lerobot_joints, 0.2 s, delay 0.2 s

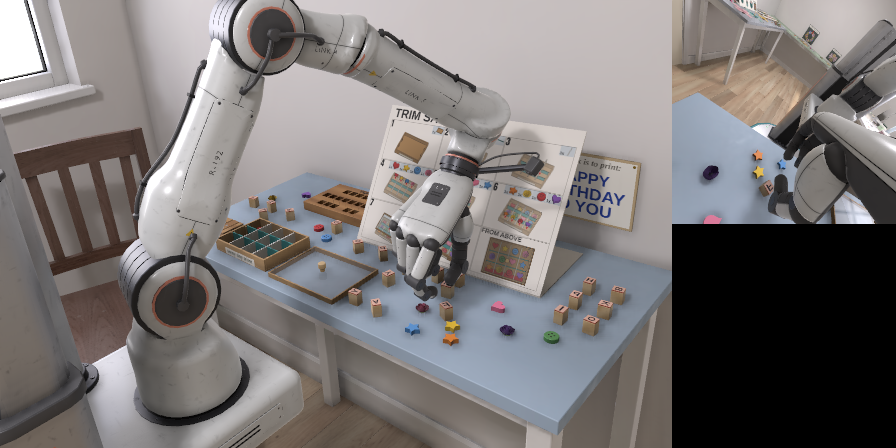R joints 18 23 100 -48 114 129, 437 -183 65, -2 1 -100, -100 3 2, 15, tips 24 41 155, 25 93 156, 9 62 105, -14 57 94, -30 55 85. Torso joints 418. Base. Camera -289 -693 623, 63 64 -43, 68 -73 -8
{"j1.pos": 18.0, "j2.pos": 23.4, "j3.pos": 100.0, "j4.pos": -47.5, "j5.pos": 114.4, "j6.pos": 128.5, "grip.pos": 11, "thumb_x.pos": 24.3, "thumb_y.pos": 40.7, "thumb_z.pos": 154.7, "index_x.pos": 24.6, "index_y.pos": 92.6, "index_z.pos": 156.4, "middle_x.pos": 9.1, "middle_y.pos": 62.3, "middle_z.pos": 105.2, "ring_x.pos": -14.0, "ring_y.pos": 57.1, "ring_z.pos": 93.7, "little_x.pos": -30.3, "little_y.pos": 55.2, "little_z.pos": 84.6, "t1.pos": 417.9, "forward.pos": 0.0, "left.pos": 0.0, "turn_left.pos": 0.0}

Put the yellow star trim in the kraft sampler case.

{"j1.pos": 25.9, "j2.pos": 30.1, "j3.pos": 95.8, "j4.pos": -36.7, "j5.pos": 113.7, "j6.pos": 142.7, "grip.pos": 11, "thumb_x.pos": 24.4, "thumb_y.pos": 40.9, "thumb_z.pos": 155.2, "index_x.pos": 24.5, "index_y.pos": 92.6, "index_z.pos": 156.4, "middle_x.pos": 9.0, "middle_y.pos": 62.2, "middle_z.pos": 105.3, "ring_x.pos": -14.2, "ring_y.pos": 57.0, "ring_z.pos": 94.2, "little_x.pos": -30.0, "little_y.pos": 55.2, "little_z.pos": 84.7, "t1.pos": 417.9, "forward.pos": 0.2, "left.pos": 0.1, "turn_left.pos": 0.0}
